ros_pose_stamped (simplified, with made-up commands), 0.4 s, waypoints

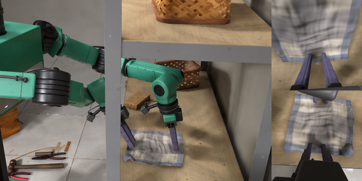R 417 185 598, 45 13 -88, 27 -96 -1, 26. L 566 225 601, 22 6 -97, -28 96 0, 26. Camera 768 -787 1312, -30 85 -44, 94 34 3
right_pose: {position: {x: 0.4171, y: 0.1846, z: 0.5979}, orientation: {x: -0.961, y: -0.132, z: -0.239, w: 0.036}}
right_gripper: {position: 0.0260}
left_pose: {position: {x: 0.5660, y: 0.2254, z: 0.6006}, orientation: {x: -0.140, y: 0.983, z: 0.014, w: 0.114}}
left_gripper: {position: 0.0260}

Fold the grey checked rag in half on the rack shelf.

right_pose: {position: {x: 0.4185, y: 0.1840, z: 0.5950}, orientation: {x: -0.961, y: -0.132, z: -0.239, w: 0.036}}
right_gripper: {position: 0.0210}
left_pose: {position: {x: 0.5669, y: 0.2250, z: 0.5975}, orientation: {x: -0.140, y: 0.984, z: 0.016, w: 0.112}}
left_gripper: {position: 0.0210}
